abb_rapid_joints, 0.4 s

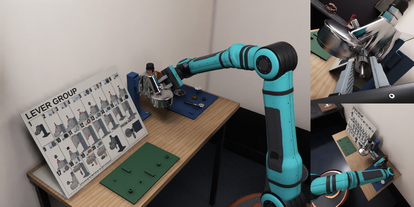R joints 0 13 108 80 107 8, 659 208 169, -34 94 0, 61 22 76, 30. Base. Camera -399 919 906, 70 -45 -55, -55 -84 -1
MoveAbsJ [0.1,12.8,107.5,79.6,107.4,8.0], vmax, fine, tool0;
g_MoveTo 30.0;
Set_base [0.0,0.0,0.0];

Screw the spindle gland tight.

MoveAbsJ [0.1,12.8,107.4,79.5,107.6,-45.0], vmax, fine, tool0;
Set_base [-0.1,0.0,0.0];
